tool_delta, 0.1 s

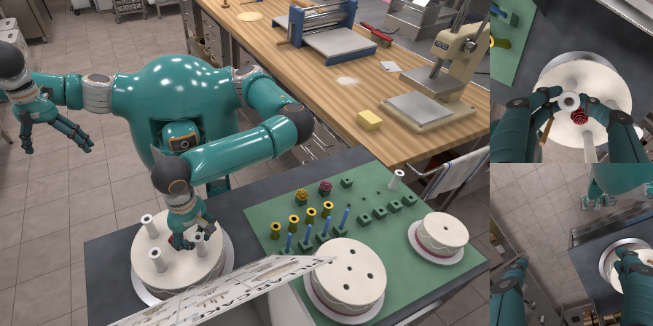R -490 490 558, 0 100 0, 100 0 8, 126, tips 0 -75 146, 12 74 147, -12 74 147. L -132 624 365, 5 100 2, -66 5 -75, 18, tips 0 17 146, 12 -21 146, -12 -16 146. Base. Camera 786, -2 71 71, 100 2 0

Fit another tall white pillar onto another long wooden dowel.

R500500500 L501499486500500500506t500503500i500497500m500497500
